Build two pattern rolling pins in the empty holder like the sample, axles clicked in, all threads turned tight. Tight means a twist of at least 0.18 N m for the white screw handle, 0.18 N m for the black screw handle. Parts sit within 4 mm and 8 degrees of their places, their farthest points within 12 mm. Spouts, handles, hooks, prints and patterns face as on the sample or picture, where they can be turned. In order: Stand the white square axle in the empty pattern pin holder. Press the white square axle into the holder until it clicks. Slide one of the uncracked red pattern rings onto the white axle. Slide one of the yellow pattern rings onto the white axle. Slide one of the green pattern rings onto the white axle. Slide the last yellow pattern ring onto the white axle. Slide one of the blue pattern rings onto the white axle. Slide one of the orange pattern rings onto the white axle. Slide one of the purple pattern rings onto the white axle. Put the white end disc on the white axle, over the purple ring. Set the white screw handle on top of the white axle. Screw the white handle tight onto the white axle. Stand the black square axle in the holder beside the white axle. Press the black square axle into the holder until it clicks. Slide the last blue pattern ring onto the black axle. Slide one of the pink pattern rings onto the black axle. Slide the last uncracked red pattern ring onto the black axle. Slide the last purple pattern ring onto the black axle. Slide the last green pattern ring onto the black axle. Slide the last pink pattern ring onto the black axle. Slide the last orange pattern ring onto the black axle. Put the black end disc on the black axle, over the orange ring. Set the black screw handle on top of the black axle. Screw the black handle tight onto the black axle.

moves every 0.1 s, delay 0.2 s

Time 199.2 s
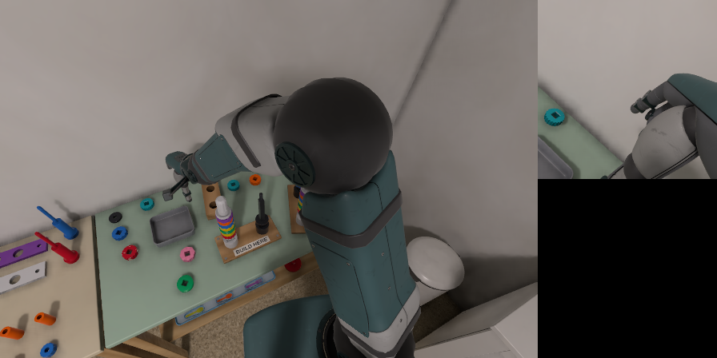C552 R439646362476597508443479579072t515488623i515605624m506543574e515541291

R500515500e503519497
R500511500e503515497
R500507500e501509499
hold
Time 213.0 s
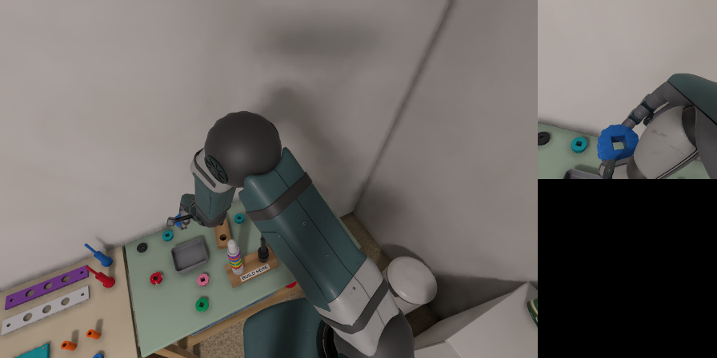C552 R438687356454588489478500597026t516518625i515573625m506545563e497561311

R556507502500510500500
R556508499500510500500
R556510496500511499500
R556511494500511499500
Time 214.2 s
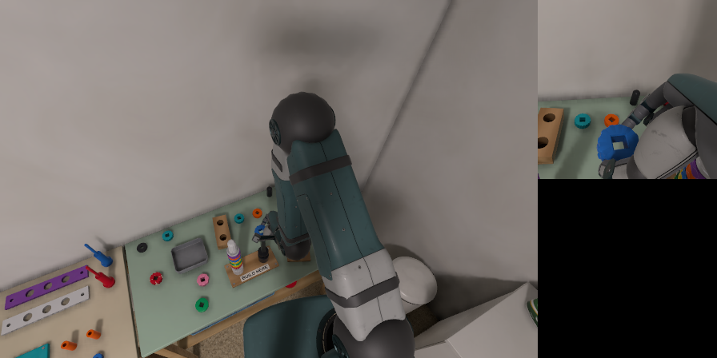C552 R496702353454588508517500599026t516518624i515573625m506545563e514571331

hold
hold
R500506501
R500513502
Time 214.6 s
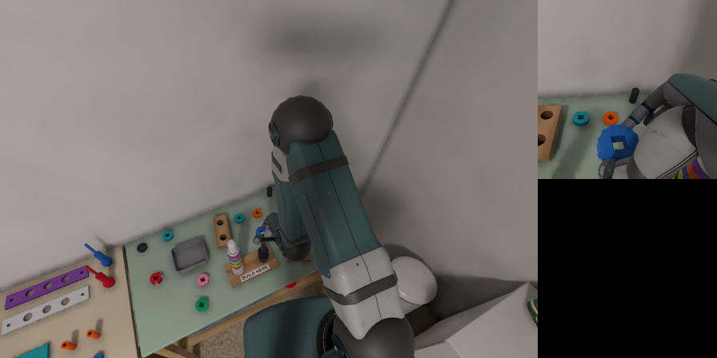C552 R496703353454588508517500599026t516518624i515573625m506545563e514571331

R500520501
R500524500
R501526500
R501527500
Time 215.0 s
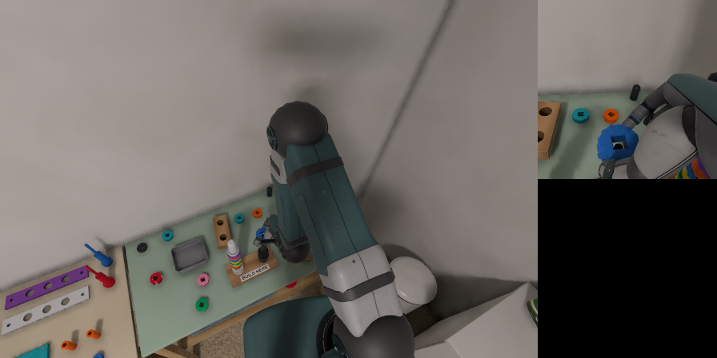C552 R496711353454588508517500599026t516518624i515573625m506545563e512580336

R500533500
R500540500
R501540500
R501536500
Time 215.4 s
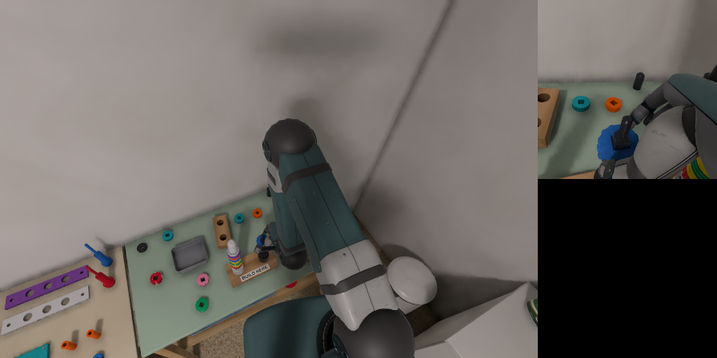C552 R496724353454588508517500599026t515519624i515574625m506545563e510596341

R501527500
R501517500t500508499i501491499
R501508500t500503500i500497500
Rt500499500i500501500
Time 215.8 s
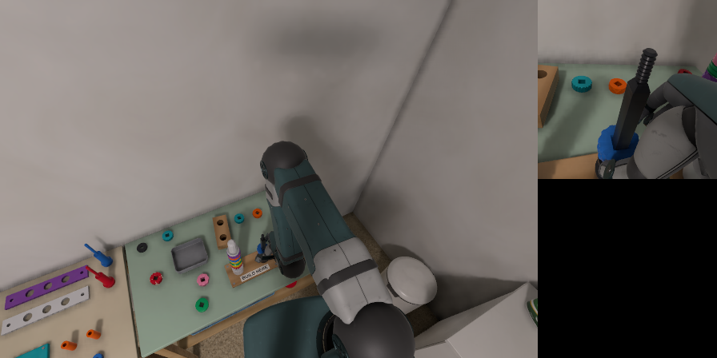C552 R496738353454588508517500599026t515518624i515574625m506545563e509609343

Rt500497500i500503500
Rt500495500i500505500
Rt500494500i500507500m500499505
Rt500496500i500505500m500498507
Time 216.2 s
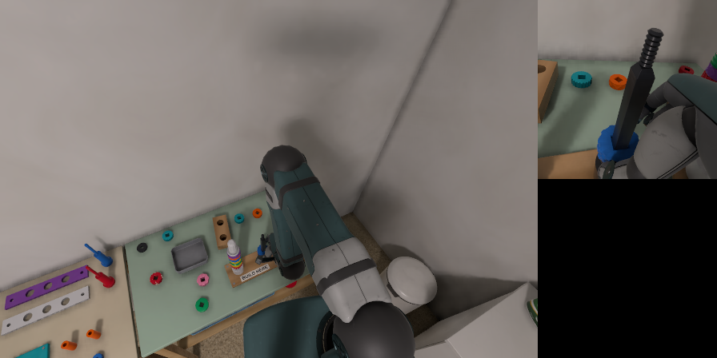C552 R497739353454588508517500599031t515515625i515577626m506545563e510610343

Rt500499500i500502500m500499508
Rm500500506
Rm500500504
Rm500500503
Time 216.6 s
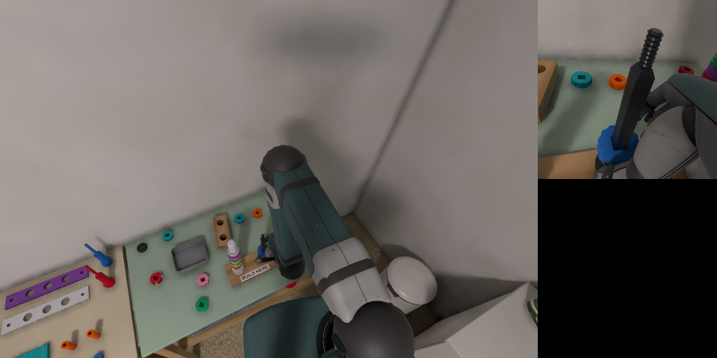C552 R497739353454588508517500599036t515512625i515581626m506544571e510610343

hold
hold
R500493500
R500483500
R500470500
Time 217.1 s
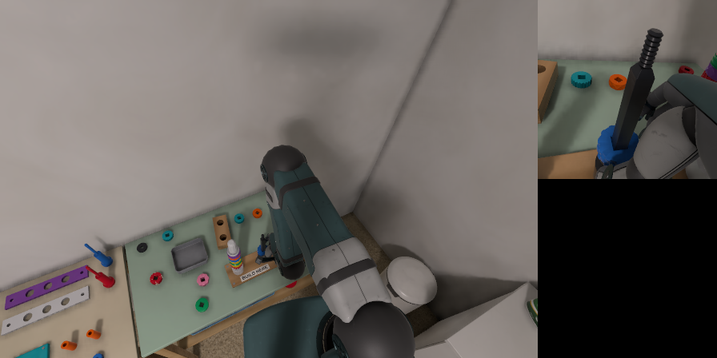C552 R497738353454588508517500599035t515512625i515581626m506543574e510608343

R500457500t500501500i500499500
R500448500
R499444500
R497443500500499500500
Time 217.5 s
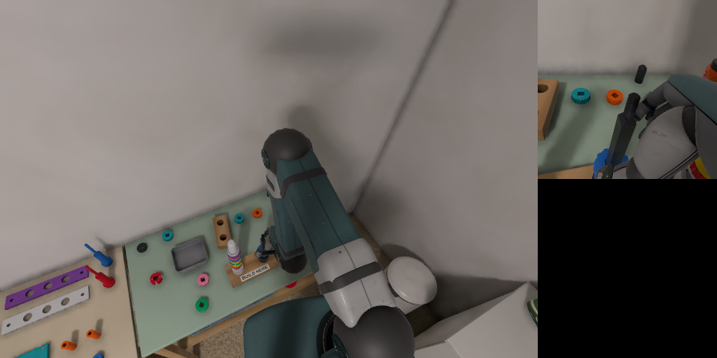C552 R497720353454588508517500599035t515513625i515581626m506543574e511590340

R493444500500497499500
R481449501501490495500
R467457502502483492500
R453472503504476489500
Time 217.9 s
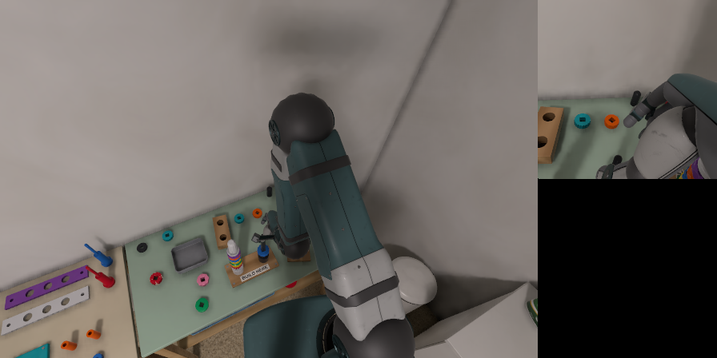C552 R493696353457590506510499599034t515513625i515581626m506543574e514563325

R444487503506472487500
R441496503506471486500
R439500502507471486500
R440506498508471487500
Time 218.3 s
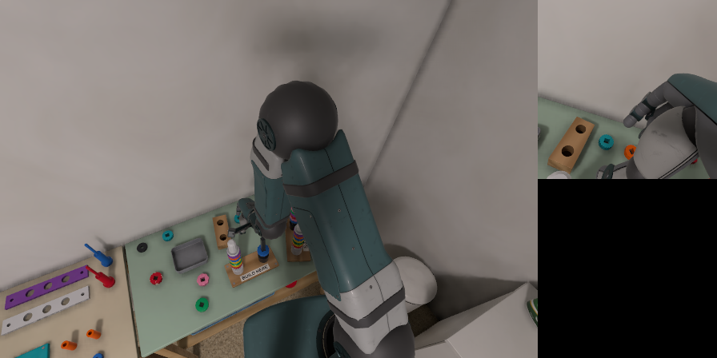C552 R472688355474597499470493595034t515513625i515581626m506543574e508555313

R443515494509471487500
R452529488509473488500
R462541483508476490500
R475549479507480492500
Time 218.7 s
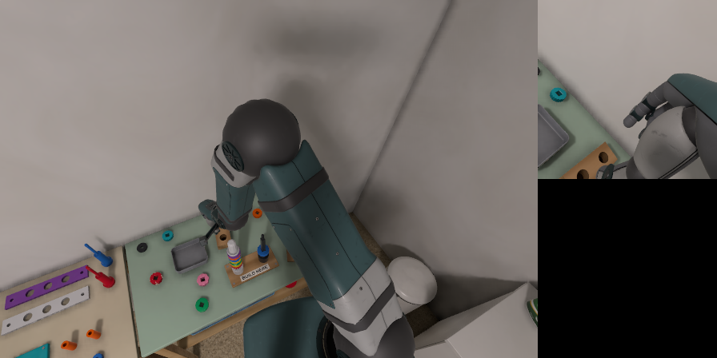C552 R449695353493600505432492572034t515513625i515581626m506543574e496562311

R485554477506483494500
R491555476506485495500
R493555476506485495500
R493554476505486495500
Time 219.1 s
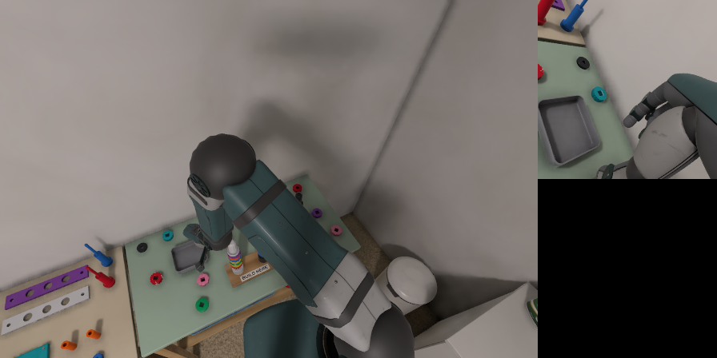C552 R442717344502599514414495550034t515513625i515581626m506544574e482580314

R493553477505486495500
R494550478505486496500
R495544480505488496500
R496532485503491497500
